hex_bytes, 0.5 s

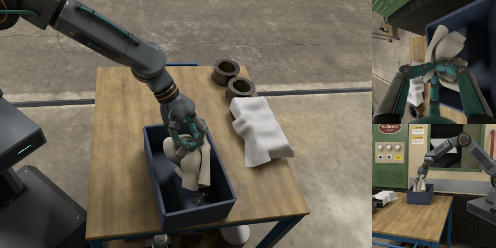R 97 612 471, 56 77 -30, -68 64 36, 7, tips 0 -10 145, 9 7 144, -11 8 141. Camera 1641, 8 75 65, 99 -11 0

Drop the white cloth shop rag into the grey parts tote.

805AE9B7D800800800CDE800800800800800800800800800
